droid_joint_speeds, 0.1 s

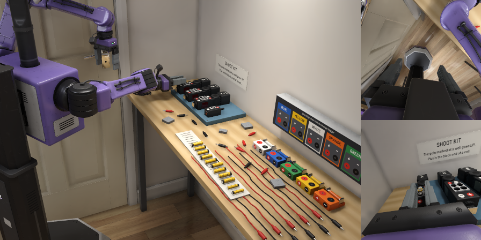R joints 88 8 59 59 -17 92 91, 768 -162 91, 88 -48 -2, -48 -88 0, 22. L joints 154 6 45 95 1 -85 74, 440 20 226, 0 0 -100, 0 -100 0, 94. Torso joints 650. Base. Camera -684 -1182 823, 72 51 -48, 58 -81 1

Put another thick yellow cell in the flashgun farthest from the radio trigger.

[0.41, 0.99, 0.18, 1.40, 0.39, 0.12, -0.37, 0.77, -0.01, 0.00, 0.00, 0.01, -0.01, 0.02, 0.00, 0.00, 0.007, 0.000, 0.000, 0.00]
